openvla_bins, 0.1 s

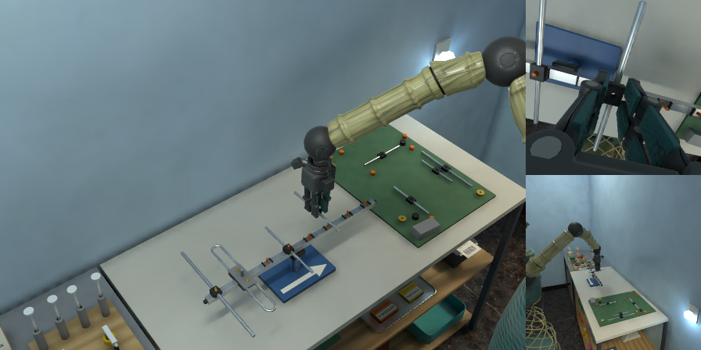R 152 88 1742, 1 74 67, 80 -41 44, 21. Base. Camera 2231, 0 -75 -67

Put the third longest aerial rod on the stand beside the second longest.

127 129 128 128 128 128 1 128 128 128
